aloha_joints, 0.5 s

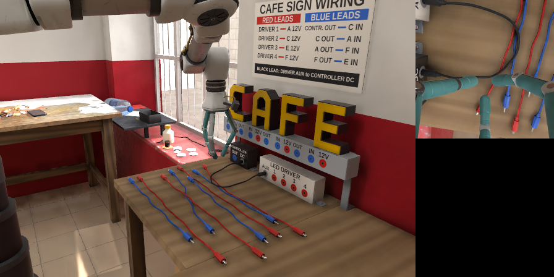R joints 98 18 -117 89 96 -65 -88, 625 -32 77, 3 0 -100, -92 40 -3, 24, tips 0 -18 200, 16 9 199, -16 10 200. Torso joints 391. Base. Camera 54 -809 433, 54 78 -30, 82 -57 0
[1.718, 0.312, -2.049, 1.560, 1.670, -1.131, -1.527, 0.14, 0.000, -0.018, 0.200, 0.016, 0.009, 0.199, -0.016, 0.010, 0.200, 0.391, 0.000, 0.000, 0.000]

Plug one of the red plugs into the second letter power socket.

[1.637, 0.200, -2.030, 1.439, 1.677, -1.134, -1.917, 0.14, 0.000, -0.018, 0.199, 0.016, 0.009, 0.199, -0.016, 0.010, 0.200, 0.390, 0.000, 0.000, 0.000]
